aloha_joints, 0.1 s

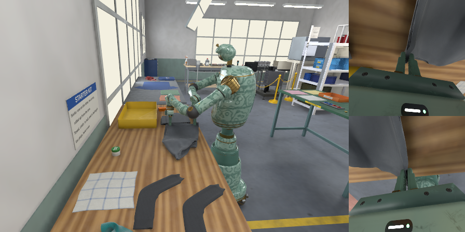R joints 71 1 -99 102 91 -91 116, 287 101 890, -4 17 -98, 25 -95 -18, 6. L joints 54 18 -57 83 96 -138 -65, 488 148 888, -4 17 -98, -24 95 18, 10. Torso joints 376. Base. Camera 212 1569 1518, 16 -92 -36, -98 -18 2
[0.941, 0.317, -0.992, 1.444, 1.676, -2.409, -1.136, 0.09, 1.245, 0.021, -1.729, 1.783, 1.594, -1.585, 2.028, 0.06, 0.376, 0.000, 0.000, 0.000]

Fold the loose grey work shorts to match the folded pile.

[0.962, 0.342, -1.001, 1.476, 1.739, -2.444, -1.095, 0.05, 1.271, 0.003, -1.720, 1.789, 1.626, -1.601, 2.051, 0.07, 0.376, 0.000, 0.000, 0.000]
